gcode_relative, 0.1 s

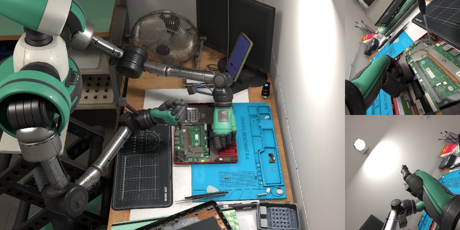R 462 5 224, 78 50 38, 47 -87 16, 0, tips 54 100 77, 23 46 56, 5 45 53, -12 42 46, -29 41 43. L 555 -10 10, 0 1 -100, 6 100 1, 1, tips 18 -35 106, 18 -59 108, 7 -43 74, -10 -40 65, -21 -39 59. Base. Camera 439 -1182 1246, -2 73 -68, 100 -3 -6

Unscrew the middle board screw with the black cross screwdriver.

T1 G91 G1 X3.2 Y-6.9 Z0.0 A0.2 B0.5 C-8.6 S0.0
T2 G91 G1 X0.0 Y0.0 Z0.0 A0.0 B0.0 C0.0 S2.6
